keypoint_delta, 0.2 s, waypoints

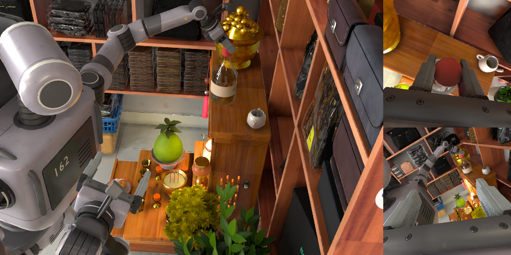R -117 648 615, 22 7 97, 94 26 -23, 94. L 181 835 1455, 63 76 14, 21 1 -98, 39. Camera 1913, 3 65 76, 100 -4 0

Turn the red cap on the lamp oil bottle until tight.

R500500500 L500500500498500509502500492
